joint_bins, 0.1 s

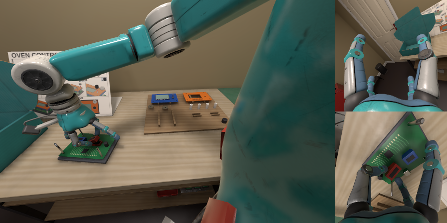R joints 62 28 -73 78 67 -83 121, 471 -131 53, -3 -7 -100, 52 -85 5, 28, tips 0 -19 122, 86 0 116, 0 22 123, -85 0 116. L joints -61 73 38 143 -62 -10 -123, 344 406 368, 95 -31 -7, -29 -94 17, 126, tips 0 73 123, 73 0 123, 0 -73 123, -73 0 123. Torso joints 484. Base. Head -55 36. Camera 126 -71 343, 46 -66 -59, -82 -57 0

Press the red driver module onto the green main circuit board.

126 132 130 134 128 131 129 64 128 128 128 129 128 127 128 128 128 127 128 128 128 128 128 128 128 128 128 255 128 128 128 128 128 128 128 128 128 128 128 128 128 128 128 128 128 128
